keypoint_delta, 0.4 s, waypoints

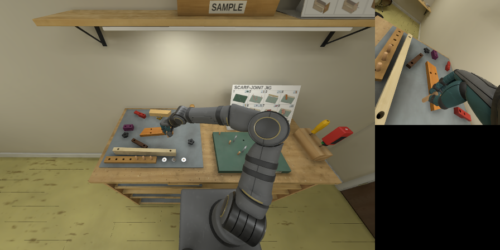R -115 558 435, 0 100 0, -79 0 61, 1, tips 13 32 104, 21 45 106, 5 45 105. Base. Head 0 49. Camera 1542, 0 75 66, 100 0 0

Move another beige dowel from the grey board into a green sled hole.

R662501543493499498509499501t500508497i498494498m500497498 B500500500
